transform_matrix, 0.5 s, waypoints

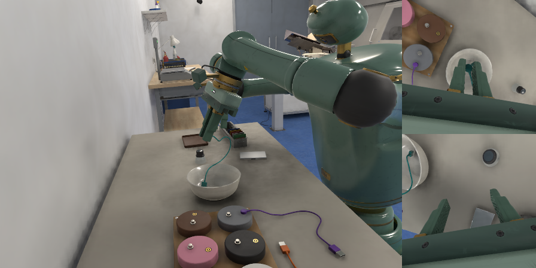R 506 -89 132, 16 32 -93, 25 -93 -28, 70. L 579 189 195, 43 -2 -90, 24 -96 14, 13. Camera 641 867 419, -7 -95 -31, -99 10 -8
right matrix: 0.955 0.246 0.164 0.506 0.183 -0.928 0.325 -0.089 0.232 -0.280 -0.931 0.132; gripper: 0.070
left matrix: 0.872 0.239 0.427 0.579 0.275 -0.961 -0.025 0.189 0.405 0.139 -0.904 0.195; gripper: 0.013

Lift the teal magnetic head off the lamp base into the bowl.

left matrix: 0.747 -0.529 0.403 0.582 -0.569 -0.822 -0.024 0.182 0.344 -0.212 -0.915 0.159; gripper: 0.000
